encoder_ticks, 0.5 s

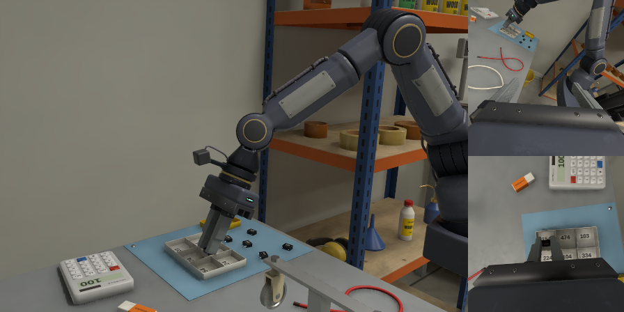R joints 3 40 -42 81 34 32 137, 573 -488 54, 44 -11 -89, -24 -97 0, 17. L joints -2 27 -1 98 44 81 85, 409 41 221, -29 -87 -40, -91 12 40, 110. Torso joints 496. Camera 1115 15 414, -75 -62 -25, -64 77 2
2078,2506,1568,2975,2431,2417,3606,17,2027,2360,2040,3158,2548,2968,3011,110,496

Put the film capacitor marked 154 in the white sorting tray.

2085,2519,1578,2974,2440,2402,3604,0,2027,2361,2040,3159,2548,2967,3011,110,496
